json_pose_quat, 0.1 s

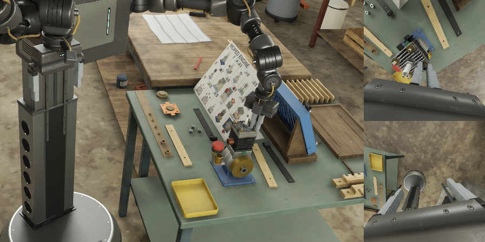R 477 -352 1391, 0 0 -100, 0 -100 0, 110. L 604 417 1047, 0 0 -100, 98 22 0, 12. Base. Camera 1392 -956 2086, -52 63 -57, 69 71 15
{"right": {"position": [0.477, -0.352, 1.391], "rotation": [0.000, -1.000, 0.000, 0.000], "gripper": 0.110}, "left": {"position": [0.604, 0.417, 1.047], "rotation": [0.001, -0.626, -0.780, -0.001], "gripper": 0.012}, "base": [0.000, 0.000, 0.000]}

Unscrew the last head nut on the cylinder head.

{"left": {"position": [0.605, 0.417, 1.047], "rotation": [0.001, -0.603, -0.798, -0.001], "gripper": 0.000}}
